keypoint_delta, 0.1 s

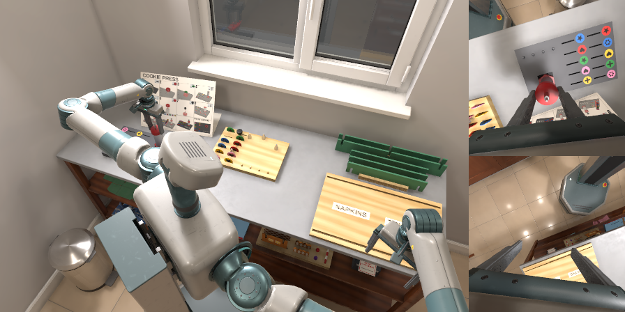R 420 997 391, 0 100 0, -60 0 80, 128. L -438 1182 1176, 0 100 0, -88 0 48, 57. Base. Camera 1330, -3 77 64, 100 4 0

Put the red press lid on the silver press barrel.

R500500500 L500502499490500505509500495 B500500500
